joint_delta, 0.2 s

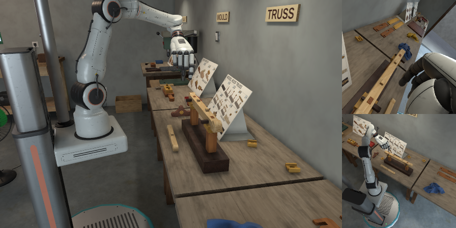R joints -22 16 88 -76 123 81, 557 56 334, -1 -6 -100, -18 -98 6, 59, tips 21 13 177, 22 124 178, 9 62 105, -14 57 94, -30 55 84. Torso joints 505. Base. Camera -18 -1046 592, 37 86 -36, 91 -41 -2

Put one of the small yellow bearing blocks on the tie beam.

R480556440459540394486t500509500i500488500m500500500r500501500l500500500 B500500500
